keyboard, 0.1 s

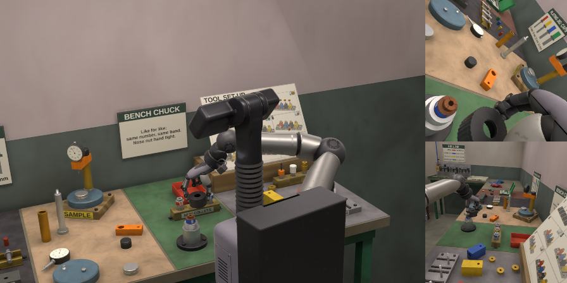R -75 738 1574, 0 100 0, -97 0 23, 44, tips 13 10 105, 19 68 106, 6 66 105, -8 36 47. Base. Camera 867, -1 34 94, 100 4 0

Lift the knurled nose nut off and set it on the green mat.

> d4 f15 w9 e4 x15
